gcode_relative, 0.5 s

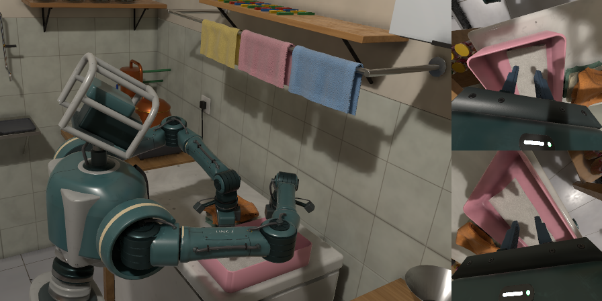R 557 -92 121, 10 18 -98, -42 -88 -20, 33. L 400 -33 115, 8 8 -99, 43 90 10, 33. Base. Camera -287 -1049 927, 51 77 -39, 85 -52 8

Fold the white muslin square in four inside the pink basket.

T1 G91 G1 X-45.6 Y2.0 Z1.5 A-1.2 B5.6 C-16.4 S35.8
T2 G91 G1 X1.4 Y21.8 Z1.5 A-5.6 B-1.2 C-16.6 S35.8
